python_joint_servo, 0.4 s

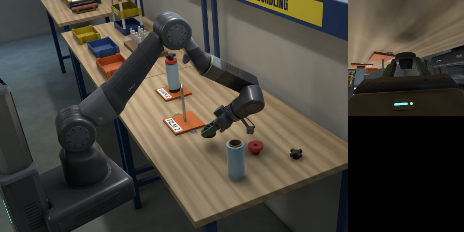R joints 17 61 65 31 94 33, 528 -80 69, -39 66 -64, -86 -51 0, 54. Torso joints 445. Base. Camera -306 -1178 901, 47 74 -48, 81 -58 -11
arm.servo_j([0.294, 1.072, 1.132, 0.545, 1.643, 0.578])
arm.gripper.move(0.054)
torso.move(0.445)
base.move(0.000, 0.000, 0.000)

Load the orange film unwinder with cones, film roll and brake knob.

arm.servo_j([0.210, 0.910, 1.176, 0.623, 1.684, 0.729])
arm.gripper.move(0.047)
